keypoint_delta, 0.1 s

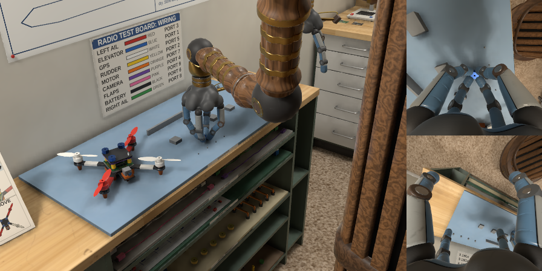R 324 537 1479, 0 100 0, -83 0 -55, 195, tips 0 -110 179, 109 0 179, 0 109 179, -109 0 179. L -22 706 1258, 0 100 0, 98 0 -22, 14, tips 0 18 179, 16 0 179, 0 -16 179, -18 1 179. Base. Camera 1598, -2 49 87, 100 3 0

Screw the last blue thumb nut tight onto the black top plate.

R500500500 L500492501487500502514500496t500492496i488500493m500512493r512500494 B500500500
